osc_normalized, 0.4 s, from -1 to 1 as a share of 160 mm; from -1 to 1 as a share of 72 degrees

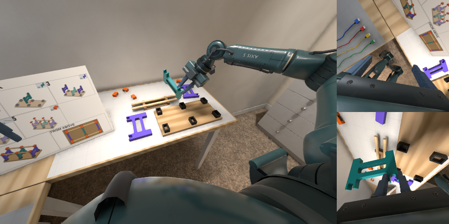R 528 -247 146, 27 48 -84, -84 -31 -45, 27. L 319 300 226, 0 0 -100, 71 -71 0, 110. Base. Head -20 44. Camera 107 -28 445, 68 -24 -70, -33 -94 0

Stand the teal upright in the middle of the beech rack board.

[-0.586, -0.164, 0.071, 0.135, 0.340, -0.193, 1.00, 0.000, 0.000, 0.000, 0.000, 0.000, 0.000, -1.00, 0.000, 0.000, 0.000, 0.000, 0.000]
